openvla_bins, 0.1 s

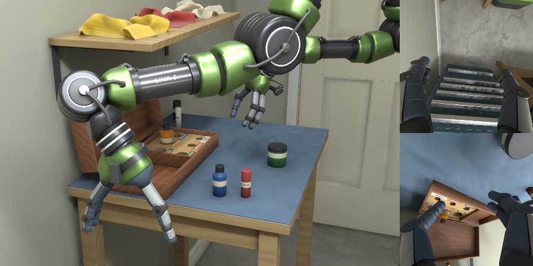R 119 -44 1453, -41 90 14, 38 31 -87, 79, tips 0 -49 145, 12 48 147, -12 47 147. L -120 161 854, 1 94 33, 95 10 -30, 126, tips 0 75 145, 12 -74 147, -12 -74 147. Base. Camera 559, 0 -94 -33

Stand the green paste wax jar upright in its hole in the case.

142 131 123 127 126 127 161 128 128 128 128 128 128 128 128 128 128 128 128 128 128 128 255 128 128 128 128 128 128 128 128 128 128 128 128
